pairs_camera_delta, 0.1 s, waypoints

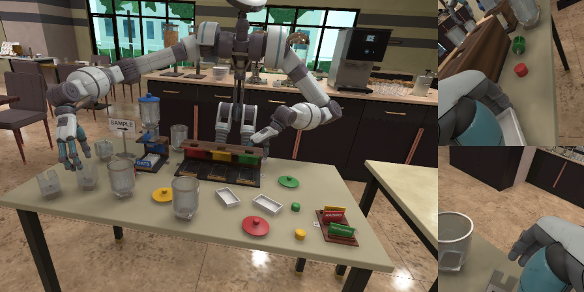R -500 49 872, 20 89 41, 11 39 -91, 75, tips 22 11 153, 30 105 155, 6 106 154. L 189 56 1217, -7 91 40, 93 -8 35, 91, tips 22 -4 154, 30 -115 155, 6 -115 154. Base. Camera 1316, 6 -91 -41

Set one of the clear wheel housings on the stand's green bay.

R: position x=+3 y=+23 z=+11 index index_x=+0 index_y=+0 index_z=+0 middle middle_x=+0 middle_y=+0 middle_z=+0 | L: position x=+0 y=+0 z=+0 rotation rx=+0.3 ry=+0.3 rz=+0.3 grip=-15 thumb thumb_x=+1 thumb_y=-17 thumb_z=+0 index index_x=+0 index_y=+10 index_z=+1 middle middle_x=+0 middle_y=+7 middle_z=+0 | base forward=+0 left=+1 turn_left=+0.0
